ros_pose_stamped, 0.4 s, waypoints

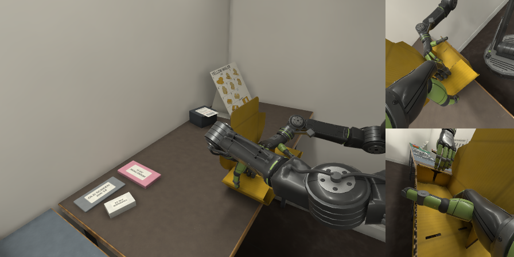R 504 -161 814, 7 47 -88, 68 62 39, 44, tips 117 14 64, 21 66 126, 4 80 125, -13 81 122, -34 58 108. L 547 49 893, 0 1 -100, 39 92 1, 58, tips 15 -12 124, 21 -86 125, 4 -83 125, -12 -83 121, -28 -84 109. Base. Camera 422 644 1396, 41 -79 -46, -90 -44 -4
right_pose: {position: {x: 0.5040, y: -0.1612, z: 0.8143}, orientation: {x: -0.364, y: -0.898, z: -0.239, w: 0.059}}
right_gripper: {position: 0.0435}
right_thumb: {thumb_x: 0.1170, thumb_y: 0.0144, thumb_z: 0.0640}
right_index: {index_x: 0.0214, index_y: 0.0658, index_z: 0.1257}
right_middle: {middle_x: 0.0042, middle_y: 0.0801, middle_z: 0.1253}
right_ring: {ring_x: -0.0125, ring_y: 0.0806, ring_z: 0.1221}
right_little: {little_x: -0.0337, little_y: 0.0580, little_z: 0.1083}
left_pose: {position: {x: 0.5468, y: 0.0492, z: 0.8934}, orientation: {x: -0.201, y: -0.980, z: -0.006, w: 0.004}}
left_gripper: {position: 0.0582}
left_thumb: {thumb_x: 0.0148, thumb_y: -0.0115, thumb_z: 0.1244}
left_index: {index_x: 0.0206, index_y: -0.0861, index_z: 0.1249}
left_middle: {middle_x: 0.0038, middle_y: -0.0833, middle_z: 0.1253}
left_ring: {ring_x: -0.0121, ring_y: -0.0829, ring_z: 0.1213}
left_little: {little_x: -0.0278, little_y: -0.0842, little_z: 0.1090}
base: {forward: 0.0000, left: 0.0000, turn_left: 0.000}

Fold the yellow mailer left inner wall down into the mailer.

right_pose: {position: {x: 0.5013, y: -0.1602, z: 0.8043}, orientation: {x: -0.362, y: -0.899, z: -0.241, w: 0.051}}
right_gripper: {position: 0.0461}
right_thumb: {thumb_x: 0.1095, thumb_y: 0.0124, thumb_z: 0.0789}
right_index: {index_x: 0.0208, index_y: 0.0663, index_z: 0.1250}
right_middle: {middle_x: 0.0041, middle_y: 0.0802, middle_z: 0.1253}
right_ring: {ring_x: -0.0126, ring_y: 0.0804, ring_z: 0.1221}
right_little: {little_x: -0.0336, little_y: 0.0579, little_z: 0.1082}
left_pose: {position: {x: 0.5468, y: 0.0492, z: 0.8734}, orientation: {x: -0.201, y: -0.979, z: -0.009, w: 0.006}}
left_gripper: {position: 0.0563}
left_thumb: {thumb_x: 0.0150, thumb_y: -0.0115, thumb_z: 0.1240}
left_index: {index_x: 0.0214, index_y: -0.0823, index_z: 0.1250}
left_middle: {middle_x: 0.0038, middle_y: -0.0819, middle_z: 0.1256}
left_ring: {ring_x: -0.0121, ring_y: -0.0828, ring_z: 0.1213}
left_little: {little_x: -0.0280, little_y: -0.0844, little_z: 0.1089}
base: {forward: 0.0002, left: -0.0001, turn_left: 0.000}
